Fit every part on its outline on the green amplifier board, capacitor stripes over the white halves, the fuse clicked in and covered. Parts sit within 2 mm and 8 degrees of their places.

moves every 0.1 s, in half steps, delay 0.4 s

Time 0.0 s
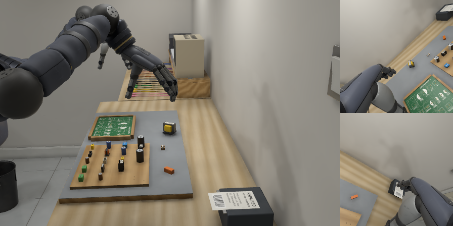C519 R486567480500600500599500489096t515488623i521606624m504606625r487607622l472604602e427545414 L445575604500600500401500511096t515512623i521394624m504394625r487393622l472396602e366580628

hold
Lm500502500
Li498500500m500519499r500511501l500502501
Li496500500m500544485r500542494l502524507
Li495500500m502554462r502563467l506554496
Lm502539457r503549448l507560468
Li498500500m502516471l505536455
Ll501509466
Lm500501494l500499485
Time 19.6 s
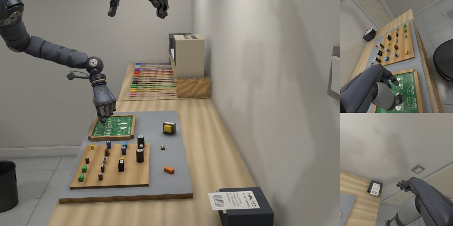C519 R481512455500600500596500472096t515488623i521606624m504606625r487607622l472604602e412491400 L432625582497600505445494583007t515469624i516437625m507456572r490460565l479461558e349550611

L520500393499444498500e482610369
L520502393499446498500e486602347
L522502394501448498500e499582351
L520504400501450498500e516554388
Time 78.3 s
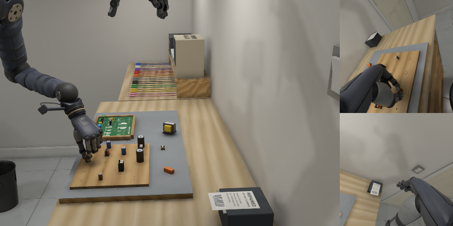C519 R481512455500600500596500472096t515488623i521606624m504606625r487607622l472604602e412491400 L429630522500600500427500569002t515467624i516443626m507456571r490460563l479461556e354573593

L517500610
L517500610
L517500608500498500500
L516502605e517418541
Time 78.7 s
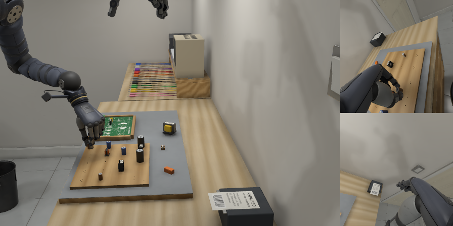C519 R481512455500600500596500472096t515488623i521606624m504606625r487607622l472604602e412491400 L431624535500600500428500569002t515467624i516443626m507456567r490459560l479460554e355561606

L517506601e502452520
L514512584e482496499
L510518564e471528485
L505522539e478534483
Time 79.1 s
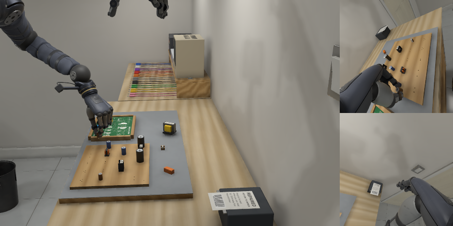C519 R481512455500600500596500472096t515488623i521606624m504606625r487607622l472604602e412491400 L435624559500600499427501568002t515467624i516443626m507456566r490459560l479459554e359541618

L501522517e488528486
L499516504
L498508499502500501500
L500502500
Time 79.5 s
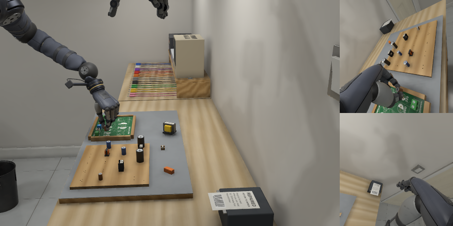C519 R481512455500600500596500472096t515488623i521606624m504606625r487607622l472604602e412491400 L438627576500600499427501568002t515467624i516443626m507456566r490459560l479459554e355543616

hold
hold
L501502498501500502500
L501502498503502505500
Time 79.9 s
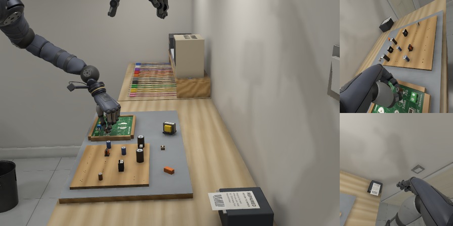C519 R481512455500600500596500472096t515488623i521606624m504606625r487607622l472604602e412491400 L438629577500600500427500568002t515467624i516443626m507456566r490459560l479459554e354545615

L501504498
L501506498
L500506500
L500504500
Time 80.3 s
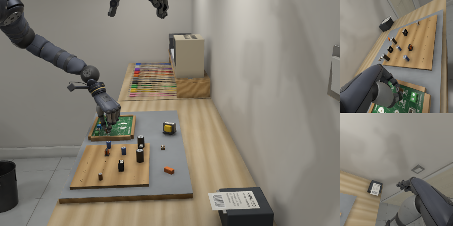C519 R481512455500600500596500472096t515488623i521606624m504606625r487607622l472604602e412491400 L438630577499600501427499568002t515467624i516443626m507456566r490459560l479459554e356545616

L500502500
hold
hold
L500504500t500496499i500505499
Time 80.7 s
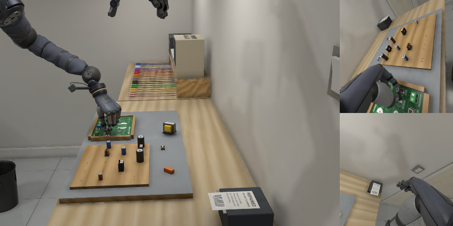C519 R481512455500600500596500472096t515488623i521606624m504606625r487607622l472604602e412491400 L438631577498600501427497569002t515467624i516443626m507456566r490459560l479459554e356546616

L500506500t500499500i500502500
L498504499t500501500i500499500
L498502499t500502500i500498499
Lt500503500i500497500
L500498500t500504500i499496500
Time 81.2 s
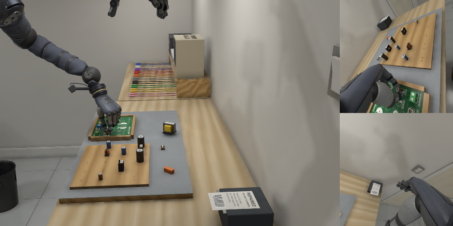C519 R481512455500600500596500472096t515488623i521606624m504606625r487607622l472604602e412491400 L438632577498600501427498569002t515467624i516443626m507456566r490459560l479459554e356546615

L500492500t500502500i499495500m500500502r500500502l500500502
L501482498t500500499m500499504
L502468488500506500500t500499500m500500504
L502460473501514498500t500501500i500497500m499499503r500500502l500500502
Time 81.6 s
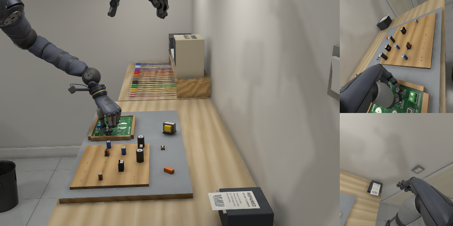C519 R481512455500600500596500472096t515488623i521606624m504606625r487607622l472604602e412491400 L438632577498600501427498569006t515470625i516440626m507456566r490459560l479459554e356546615

L503468442500532500500m499500502
L507484410500548500500m500500502r500500502l500500502
L512494393500556500500m500500502r500500502
L511498388498560499500m500500502r500500502
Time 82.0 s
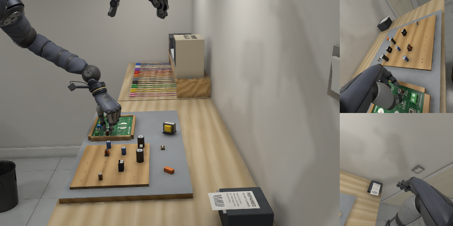C519 R481512455500600500596500472096t515488623i521606624m504606625r487607622l472604602e412491400 L438627575498600501430498571010t515471624i515436626m507456570r490459562l478459556e357543617

L509498388498562499500l500501501
L507498387498562499500r500501501
L508500385498562501500r500501501
L509500383498562501500m500500501l501500501
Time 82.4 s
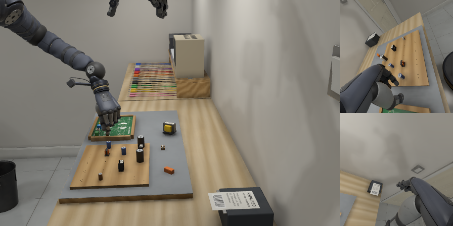C519 R481512455500600500596500472096t515488623i521606624m504606625r487607622l472604602e412491400 L440624556499600502459498591012t515472624i515434626m506456573r490459564l478460558e375545617

L510500384498562499500
L510500384498560499500l501500501
L510504386498560501500
L507508394498558501500
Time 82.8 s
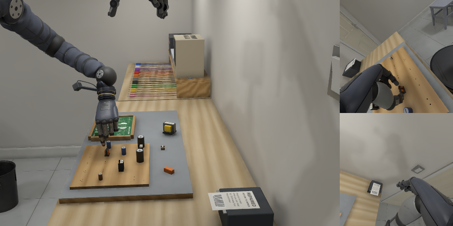C519 R481512455500600500596500472096t515488623i521606624m504606625r487607622l472604602e412491400 L441624532499600502504498600012t515472624i515434626m506456574r490460566l478460559e392561605

L507508410498548499500
L505508430498536499500
L503506457500522500500
L502504480500510500500
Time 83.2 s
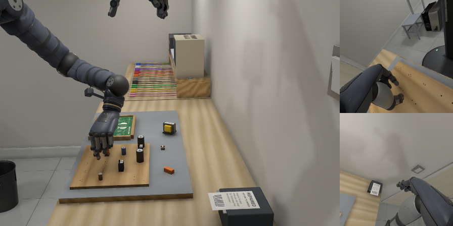C519 R481512455500600500596500472096t515488623i521606624m504606625r487607622l472604602e412491400 L444625507500600501548500588012t515472624i515434626m506456574r490460566l479460560e409572582

hold
L500500500
hold
L500500500500500500500
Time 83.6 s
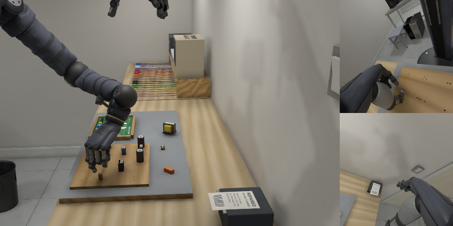C519 R481512454500600500596500472096t515488623i521606624m504606625r487607622l472604602e412491400 L445627494500600501567500574012t515472624i515434626m506456574r490460566l479460560e416574570

hold
L500506500
L500514500
L499522502
L500526500t500496500i500506500
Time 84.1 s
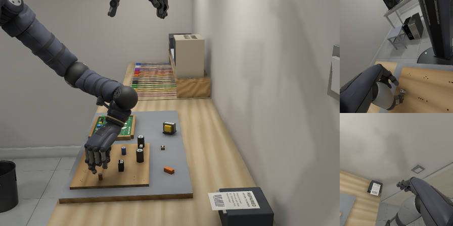C519 R481512455500600500596500472096t515488623i521606624m504606625r487607622l472604602e412491400 L445627494500600500568500573012t515472624i515434626m506456574r490460566l479460560e416574570

L498522499t500495500i500507500
L498514499t500495500i501507500
Lt500496500i501507500
Lt500496500i501507500
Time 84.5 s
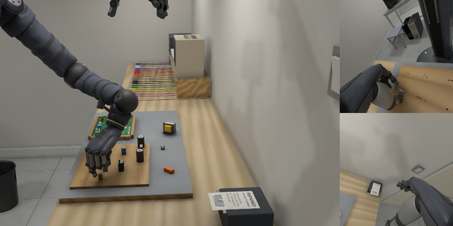C519 R481512455500600500596500472096t515488623i521606624m504606625r487607622l472604602e412491400 L445631494500600500568500573010t515471624i515435626m506456574r490460566l479461560e415575569

Lt500498499i501505498
L499498502t500494498i501507497m500500497r500499498l500500498
L501490502r500500497
L501474504500496500500t501491498i501508498m500500497r500500497l500500497
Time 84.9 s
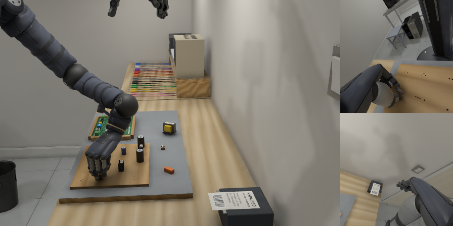C519 R481512455500600500596500472096t515488623i521606624m504606625r487607622l472604602e412491400 L445633494500600500568500573003t515467625i516442627m506456574r490460566l479460560e415576569

L498452520500480500500t501492498m500500497r500500497
L497440539500464500500m500500497r500500497l500500498
L495454557500448500500m500500497l500500498
L493476569500438500500m500500497r500499498l500499498e431484588
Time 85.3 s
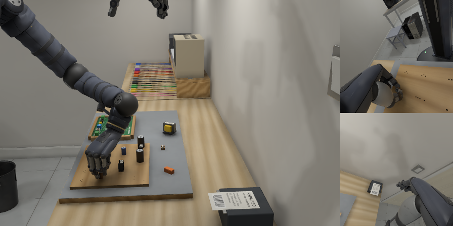C519 R481512455500600500596500472096t515488623i521606624m504606625r487607622l472604602e412491400 L445630494500600500567500574002t515466624i516443626m506456571r490460563l479460557e415575570

L494492575500432500500
L494498574500430500500
L494500574500430500500
L494500574500432500500
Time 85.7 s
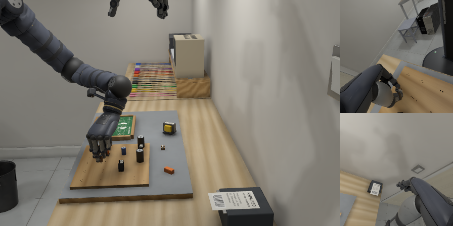C519 R481512455500600500596500472096t515488623i521606624m504606625r487607622l472604602e412491400 L444621506500600500537500593002t515466624i516443626m506456568r490460560l478460555e405572586

L494500574500432500500e418462556
L494500574500430500500e414468543
L494502575500430500500e408478526
L494502574500432500500e401494507
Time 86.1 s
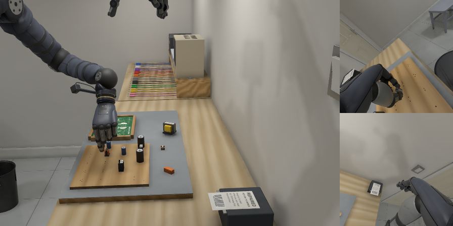C519 R481512455500600500596500472096t515488623i521606624m504606625r487607622l472604602e412491400 L443620522500600500485500599002t515466624i516443626m506456567r490459560l478459554e388564603

L492502573502432501500
L494502574502430501500
L494502575502430501500
L494504575502430501500
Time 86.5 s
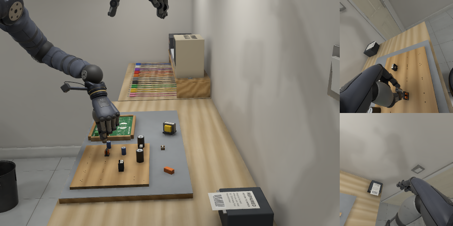C519 R481512455500600500596500472096t515488623i521606624m504606625r487607622l472604602e412491400 L441620538500600499438501579002t515466624i516443626m506456567r490459560l478459554e369559609

L492504575502430501500
L492504575502430501500
L492504575501430502500
L492504573501430502500
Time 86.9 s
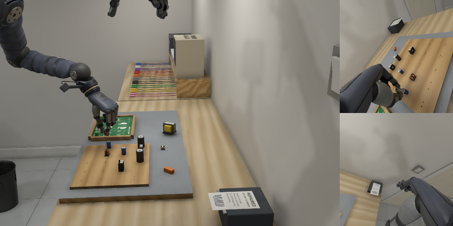C519 R481512455500600500596500472096t515488623i521606624m504606625r487607622l472604602e412491400 L440620554501600499408501538002t515466624i516443626m506456567r490459560l478459554e348564601

L495506572501430502500
L495512572501430502500
L493524569499432502500e507540435
L493534563499436502500e515524471
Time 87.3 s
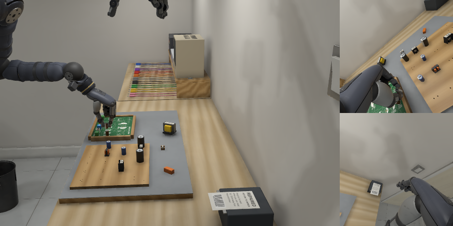C519 R481512455500600500596500472096t515488623i521606624m504606625r487607622l472604602e412491400 L439620570501600499401501487002t515466624i516443626m506456567r490459560l478459554e336572585

L495536551502448501500e518512495
L497534537502462501500t502493498r499499499l500500499e517512491
L498526520499478502500
L500514506500490500500
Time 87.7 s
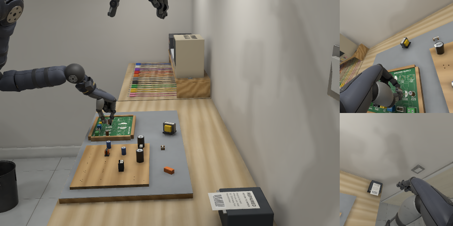C519 R481512455500600500596500472096t515488623i521606624m504606625r487607622l472604602e412491400 L437624586500600499419500441002t515466624i516443626m506456567r490459560l478459554e336579573

hold
hold
hold
hold
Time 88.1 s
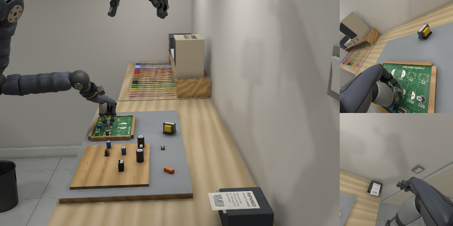C519 R481512455500600500596500472096t515488623i521606624m504606625r487607622l472604602e412491400 L437629591500600500432500427002t516466624i516443626m506456567r490458559l478459553e339581571

L498502499501504498500e493492508
L498502499502506494500e487486515
L498504499
L498506499
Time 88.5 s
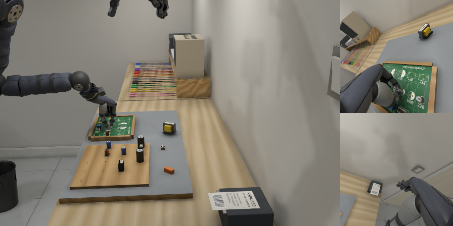C519 R481512455500600500596500472096t515488623i521606624m504606625r487607622l472604602e412491400 L437629591501600500432501427002t516466624i516443626m506456567r490458559l478459553e339582571

L498508499
L500508500
hold
hold
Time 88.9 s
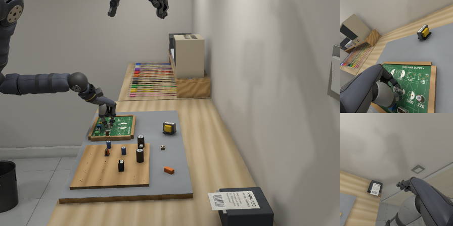C519 R481512455500600500596500472096t515488623i521606624m504606625r487607622l472604602e412491400 L437630591503600501430503429002t516466624i516443626m506456567r490458559l478459553e337580573

hold
L500502500
L501502498500498500500
L499502498
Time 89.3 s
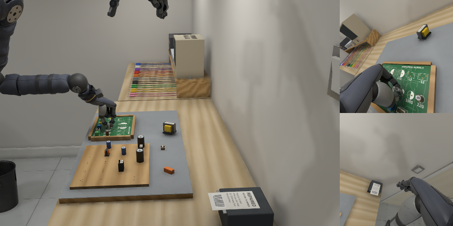C519 R481512455500600500596500472096t515488623i521606624m504606625r487607622l472604602e412491400 L437631591503600501430503429001t516466624i516443626m506456567r490458559l478459553e337580572

hold
L500502500
hold
hold
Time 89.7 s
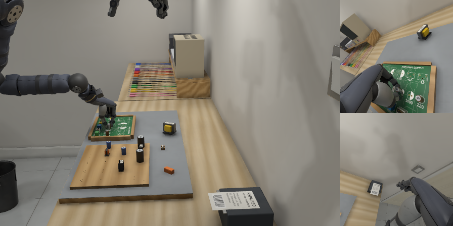C519 R481512455500600500596500472096t515488623i521606624m504606625r487607622l472604602e412491400 L437631591503600501431503428002t516466624i516443626m506456567r490458559l478459553e337580572

hold
L498504499501500498500t500497500i501504499
L498506501501500496500t499500500i500501500
Lt500501500i500498500
Lt500502500i499497500
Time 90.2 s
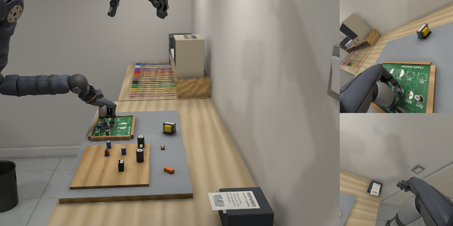C519 R481512455500600500596500472096t515488623i521606624m504606625r487607622l472604602e412491400 L437631591503600501431503428002t516466624i516443626m506456567r490458559l478459553e337580572

Lt500504500i499496500
Lt500505499i499493499m500500502r500500502l500500501
L500492500t500502499i500495499r500500503l501502503
L501482498t500499500i500497499m500500502r500499503
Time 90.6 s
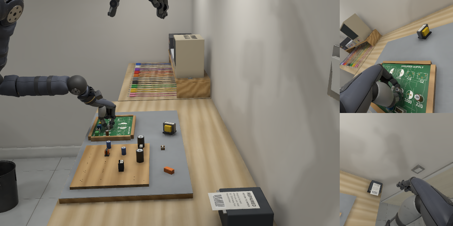C519 R481512455500600500596500472096t515488623i521606624m504606625r487607622l472604602e412491400 L437632591505600502431505428004t516468625i516441627m506456566r490458559l478459553e336580571

L501466490500504500500i499500500m500500502r500500502l501501503
L504456474500512500500t500503500i500497500m500500502r500500502e495490522
L507466444499524502500i500497500m500500502r500500502l500500502e497490522
L509482415499534502500m500500502r500500502l500500502e502494513
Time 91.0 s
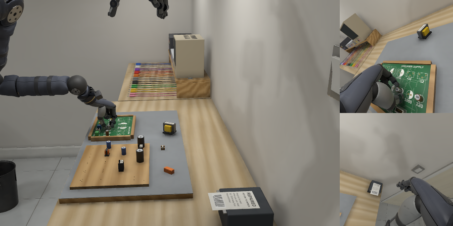C519 R481512455500600500596500472096t515488623i521606624m504606625r487607622l472604602e412491400 L437631591505600502431505428011t515471624i515436626m506456568r490458561l479461555e336580571

L512492399499540502500m500500502e507498511
L512498393499542504500m500500502r500501501
L513502389499544504500m500500502
L512502391499544504500
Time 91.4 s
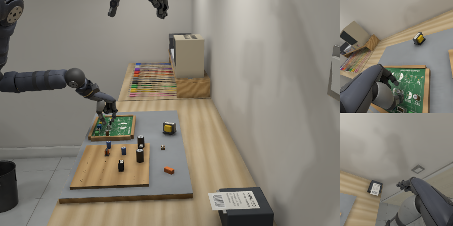C519 R481512455500600500596500472096t515488623i521606624m504606625r487607622l472604602e412491400 L438623580505600501420504440014t515474624i515433625m507456571r490458564l479461558e336578575

L512506393499542502500r500501501
L512510399499540502500m500500501
L509510417499534502500e539512503
L506510439499526502500e532508506
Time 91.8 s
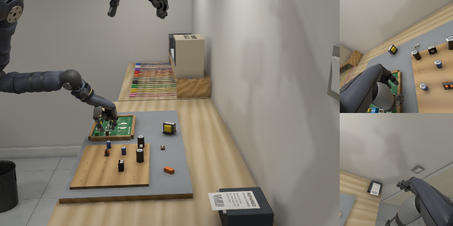C519 R481512455500600500596500472096t515488623i521606624m504606625r487607622l472604602e412491400 L441623559502600500406502465015t515474624i515432626m507456573r490459565l479461559e340580576

L502508465499514502500e518506501
L503504484500506500500
hold
hold
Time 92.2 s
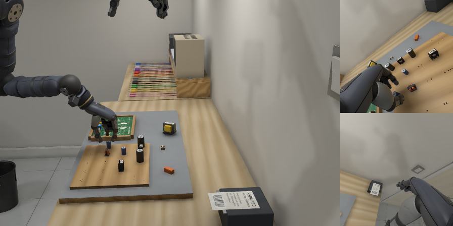C519 R481512455500600500596500472096t515488623i521606624m504606625r487607622l472604602e412491400 L443625539501600500400501492015t515474624i515432626m507456574r490460566l479461559e348583576

hold
L500508500
L500516500
L500526500
